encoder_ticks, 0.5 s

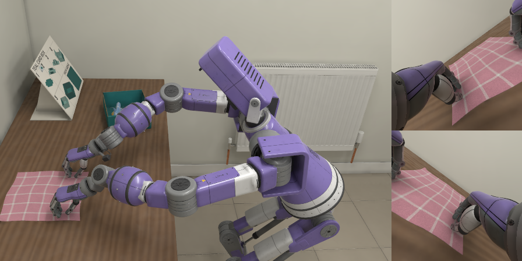R joints 129 16 -117 59 54 -38 73, 780 -92 19, 26 0 -97, 97 0 26, 10, tips 15 35 124, 21 59 125, 4 60 126, -13 60 121. L joints 119 21 -94 59 44 -45 60, 782 107 18, 26 0 -97, -97 0 -26, 10, tips 14 -35 124, 21 -59 125, 4 -60 126, -12 -60 122. Torso joints 276. Base. Camera 486 1203 1051, -11 -84 -54, -99 9 6
3519,2234,719,2718,2661,1614,2876,10,15,35,124,21,59,125,4,60,126,-13,60,121,3400,2287,977,2722,2550,1534,2732,10,14,-35,124,21,-59,125,4,-60,126,-12,-60,122,276,0,0,2048

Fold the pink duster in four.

3522,2238,718,2727,2653,1612,2884,11,15,33,125,21,59,125,4,60,126,-13,61,121,3399,2291,976,2731,2543,1532,2740,12,16,-33,125,21,-59,126,4,-60,126,-12,-60,122,276,-46,1,2047
